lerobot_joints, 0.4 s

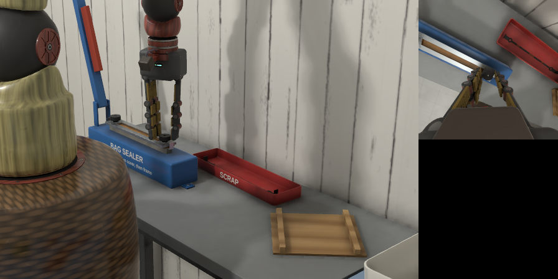R joints -31 6 40 105 0 29 -6, 418 237 111, 0 0 -100, 61 -79 0, 34. Torso joints 250. Camera -273 -989 576, 52 79 -33, 84 -55 0
{"j1.pos": -31.4, "j2.pos": 5.6, "j3.pos": 40.0, "j4.pos": 105.1, "j5.pos": 0.0, "j6.pos": 29.0, "j7.pos": -6.1, "grip.pos": 26, "t1.pos": 250.5}

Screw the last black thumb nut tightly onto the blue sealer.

{"j1.pos": -31.4, "j2.pos": 5.7, "j3.pos": 40.0, "j4.pos": 105.0, "j5.pos": 0.1, "j6.pos": 29.1, "j7.pos": -56.5, "grip.pos": 26, "t1.pos": 250.5}
